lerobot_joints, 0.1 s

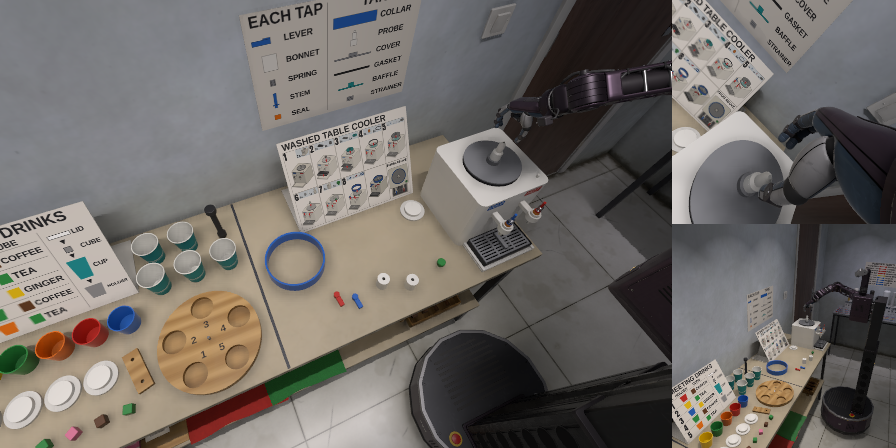R joints 103 33 -105 107 62 -66 75, 540 -50 363, 0 0 -100, 99 14 0, 52, tips 12 7 105, 20 72 105, 5 72 106, -8 34 55, -18 32 50. Torso joints 781. Base. Camera 87 629 988, 48 -22 -85, -38 -92 2
{"j1.pos": 102.9, "j2.pos": 32.9, "j3.pos": -105.0, "j4.pos": 107.4, "j5.pos": 61.7, "j6.pos": -66.3, "j7.pos": 75.3, "grip.pos": 64, "thumb_x.pos": 12.0, "thumb_y.pos": 7.3, "thumb_z.pos": 104.5, "index_x.pos": 19.9, "index_y.pos": 71.7, "index_z.pos": 105.2, "middle_x.pos": 5.5, "middle_y.pos": 71.6, "middle_z.pos": 105.6, "ring_x.pos": -8.4, "ring_y.pos": 34.0, "ring_z.pos": 55.4, "little_x.pos": -17.7, "little_y.pos": 32.4, "little_z.pos": 49.5, "t1.pos": 780.5, "forward.pos": 0.0, "left.pos": 0.0, "turn_left.pos": 0.0}

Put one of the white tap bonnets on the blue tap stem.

{"j1.pos": 102.9, "j2.pos": 33.0, "j3.pos": -105.0, "j4.pos": 107.3, "j5.pos": 61.7, "j6.pos": -66.2, "j7.pos": 75.2, "grip.pos": 64, "thumb_x.pos": 12.1, "thumb_y.pos": 7.0, "thumb_z.pos": 104.5, "index_x.pos": 19.8, "index_y.pos": 71.8, "index_z.pos": 105.2, "middle_x.pos": 5.5, "middle_y.pos": 71.7, "middle_z.pos": 105.6, "ring_x.pos": -8.4, "ring_y.pos": 34.0, "ring_z.pos": 55.6, "little_x.pos": -17.4, "little_y.pos": 32.5, "little_z.pos": 49.5, "t1.pos": 780.5, "forward.pos": -6.0, "left.pos": 48.2, "turn_left.pos": -2.4}
